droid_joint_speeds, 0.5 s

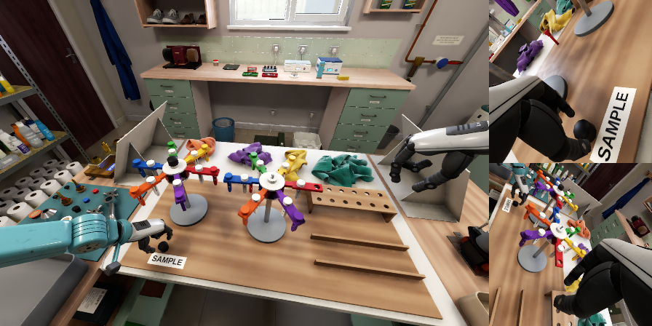R joints 97 74 -72 114 108 -72 -16, 420 -274 371, 0 0 -100, 54 84 0, 9, tips 15 29 124, 15 64 125, 6 43 74. L joints 48 79 -86 115 43 -21 25, 367 322 47, 1 0 -100, -83 56 -1, 25, tips 15 -19 124, 15 -75 126, 6 -43 74. Torso joints 365. Base. Head 8 41. Camera 133 12 630, 75 10 -65, 14 -99 0

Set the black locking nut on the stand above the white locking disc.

[0.00, 0.00, 0.00, 0.00, 0.00, 0.00, 0.00, 0.91, 0.000, 0.000, 0.000, 0.000, 0.000, 0.000, 0.000, 0.000, 0.000, -0.17, -0.03, 0.14, 0.03, -0.39, -0.12, 0.51, 0.73, 0.000, 0.000, 0.000, 0.000, 0.000, 0.000, 0.000, 0.000, 0.000, 0.000, 0.000, 0.000, 0.000, 0.00, 0.00]
